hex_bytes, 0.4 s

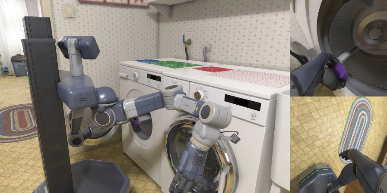R 112 431 565, -41 71 58, -11 59 -80, 96, tips 15 -12 123, 21 106 124, 4 106 125, -13 107 122, -28 104 102. L -79 643 1470, 41 81 43, -1 48 -88, 51, tips 14 -12 124, 21 -78 125, 4 -80 125, -12 -73 121, -28 -74 109. Camera 1041, 0 28 96, 100 1 0

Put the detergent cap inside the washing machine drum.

800800800800800800000800800800800800800800800800800800800800800800A7A6AABD17068D689B9D58148027FE800800800800800800800800800800800800
